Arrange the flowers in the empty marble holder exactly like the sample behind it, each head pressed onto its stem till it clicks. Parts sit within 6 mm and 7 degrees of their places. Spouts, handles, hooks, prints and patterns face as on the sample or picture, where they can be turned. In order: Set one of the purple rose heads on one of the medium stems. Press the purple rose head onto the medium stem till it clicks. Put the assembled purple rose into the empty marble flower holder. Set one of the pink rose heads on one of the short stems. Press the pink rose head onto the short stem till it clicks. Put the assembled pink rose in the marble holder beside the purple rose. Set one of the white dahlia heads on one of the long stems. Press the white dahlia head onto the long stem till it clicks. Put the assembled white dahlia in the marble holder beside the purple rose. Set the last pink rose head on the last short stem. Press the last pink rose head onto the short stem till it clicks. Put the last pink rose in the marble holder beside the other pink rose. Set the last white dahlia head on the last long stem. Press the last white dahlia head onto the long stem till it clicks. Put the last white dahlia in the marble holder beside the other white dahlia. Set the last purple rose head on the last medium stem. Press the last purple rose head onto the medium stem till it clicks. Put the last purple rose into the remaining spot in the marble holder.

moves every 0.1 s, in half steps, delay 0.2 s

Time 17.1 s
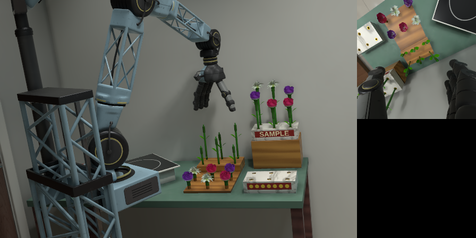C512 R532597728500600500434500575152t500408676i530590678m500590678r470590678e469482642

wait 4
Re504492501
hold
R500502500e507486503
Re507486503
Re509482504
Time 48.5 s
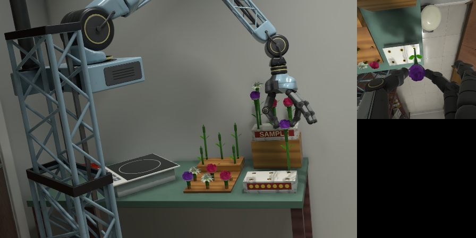C512 R589607662498598479589492454036t500469676i530599673m500528678r470601674e520450695

R499516502
R500512500
R500508500
hold
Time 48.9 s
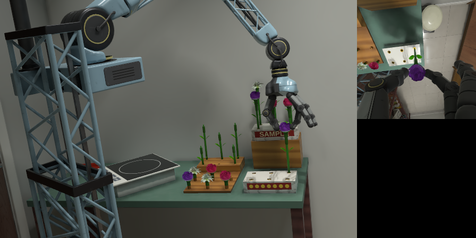C512 R589609662497598480589493454036t500469676i530599673m500528678r470601674e522451694

hold
hold
R498508499
R500516500
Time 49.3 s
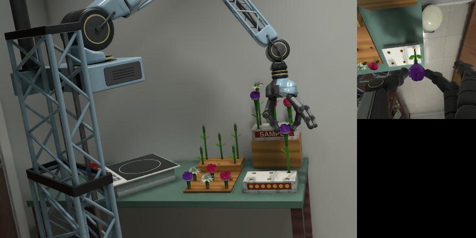C512 R589610662497598480589493454036t500469676i530599673m500528678r470601674e522452694

R500524500
R501524498
R499522497
R498518499
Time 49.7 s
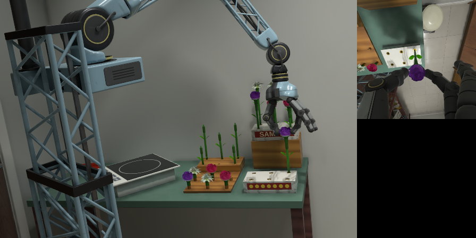C512 R589614662497598480589493454036t500469676i530599673m500528678r470601674e523454694

R500514500
R500508500
hold
hold
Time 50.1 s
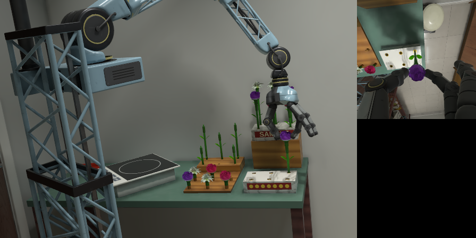C512 R589618662497598480589493454036t500469676i530599673m500528678r470601674e525457694

Rt500502499m500496499
Rt500499500m500499500
Rm500501500
Rt500499500
Rt500499500m500501500
Rt500498500m500501500
Rt500495500m500505500
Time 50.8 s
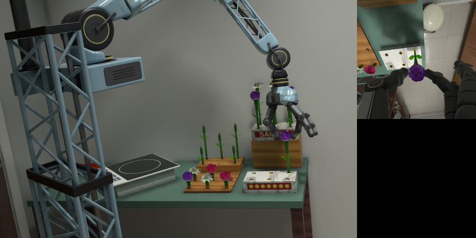C512 R589618662497598480589493454039t500468676i530599673m500530678r470601674e525457694

Rt500496500m500504500
Ri500512494m500504500r500511493
Ri500515491r500516490
Ri500516490r500516489
Ri500514490r500514489
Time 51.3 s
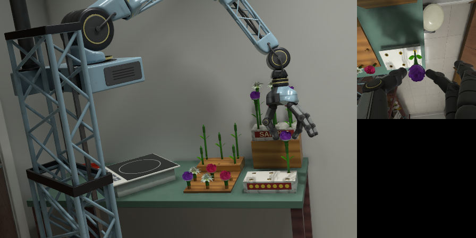C512 R589618662497598480589493454047t500464676i530601673m500534678r470602673e525457694

R500494500i500510492r500509492
R500482500i500508494r500507494e492490505
R500468500
R498454499
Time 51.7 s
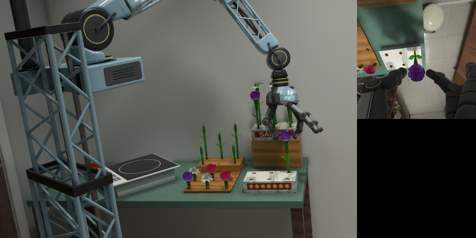C512 R589618662497598480589493454048t500463676i530620661m500535678r470621660e525457694

R483454500500502500500t500497500m500503500
R458464503498506499500t500494500m500506500
R429482505496510499500r500501500
R409494507496512499500
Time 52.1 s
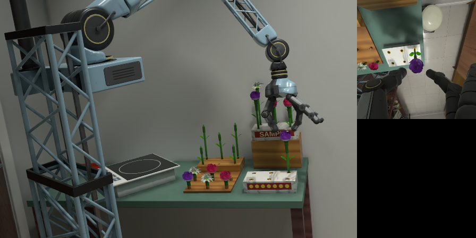C512 R588609662498598480588493454049t500463676i530625657m500535678r470624657e521451694

R396506507496514500500
R393512505496516500500
R393518505494516500500
R394520508494518500500
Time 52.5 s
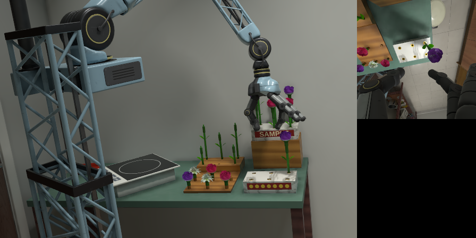C512 R571607663497598478584491447059t500458676i530624657m500540678r470625657e513444700

R396528509496518500500
R403540507496518500500
R414556505496516500500
R427574506496516500500
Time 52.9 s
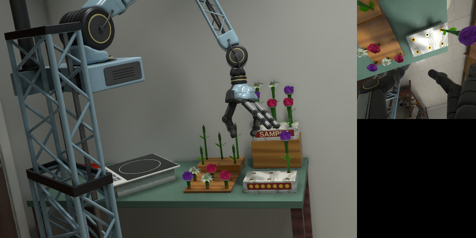C512 R548612664495597475577488437059t500458676i530624657m500540678r470625657e505443707

R445584504496514500500
R465588501496514500500
R482578502498510499500
R491562501500506500500
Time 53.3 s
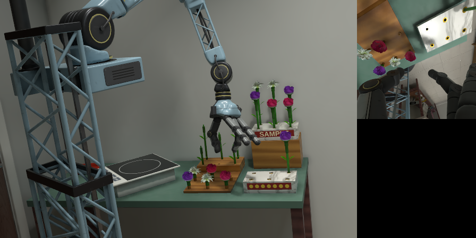C512 R533626665492596472569485429059t500458676i530624657m500540678r470625657e505453713

R497540501500504500500
R499524497
R500512500
hold
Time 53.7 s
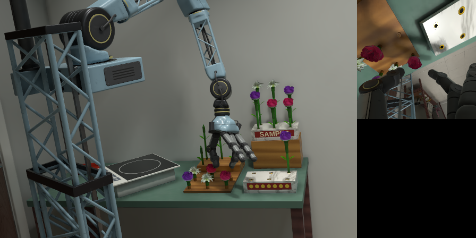C512 R530640665491595471565484425059t500458676i530624657m500540678r470625657e510466715

hold
R499500502
hold
R500504500
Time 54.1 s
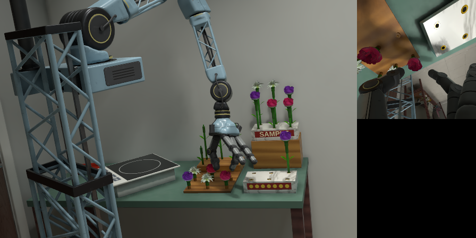C512 R530641665491595471565484425059t500458676i530624657m500540678r470625657e511467715

R503512499
R502522501
R502530501
R500530500
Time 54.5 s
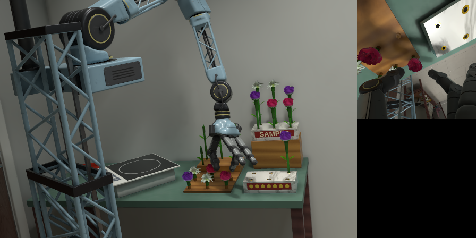C512 R530643665491595471565484425059t500458676i530624657m500540678r470625657e511468715

R500526500
R500518500501500498500t500503500m500496500
R500510500t500505500m500495500
R500506500m500495500
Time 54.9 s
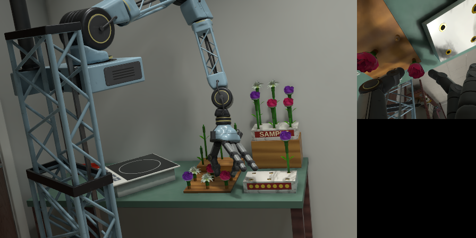C512 R530649666491595471565484425059t500458676i530624657m500540678r470625657e513474715

Rt500505500m500495500
Rt500505500m500495500
Rt500505500m500495500
Rt500505500m500495500
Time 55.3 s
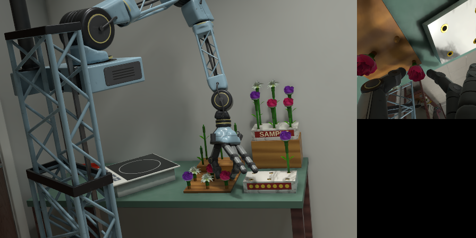C512 R531650666491595471565484425050t500462676i530624657m500535678r470625657e514475714

Rt500505500m500495500
Rt500502500m500496499r500499501
Rt500503499i500497503m500493498r500496504
Ri500494505r500493506
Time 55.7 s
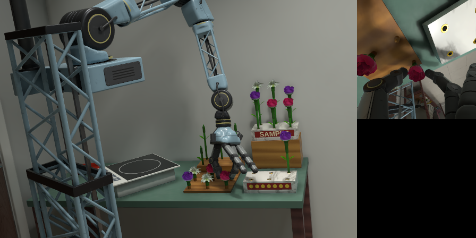C512 R531650666491595472565484425042t500466676i530624657m500532679r470625657e514475714

Rt500505499i500492506m500492498r500492506
Ri500493505r500494505
Ri500493505m500493499r500498502
Ri500492505
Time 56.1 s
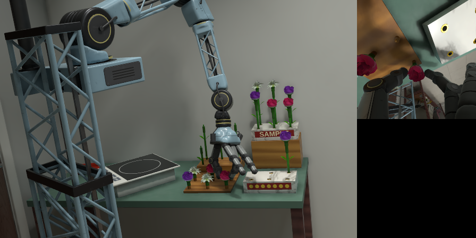C512 R531650666491595472565484425040t500466676i530619662m500530678r470617664e514475714

R500494500i500492505
R500482500i500493505r500499500
R499466508e475474514
R498448521r500498501
